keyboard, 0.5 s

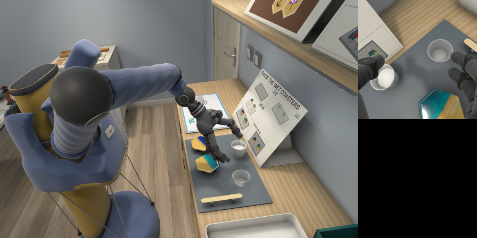R 152 609 709, 62 74 -26, -58 22 -78, 107, tips 0 -66 177, 15 64 178, -15 65 178. Base. Camera 746, -5 55 83, 100 8 0

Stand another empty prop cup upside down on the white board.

> d4 f29 s56 k10 q6 j4
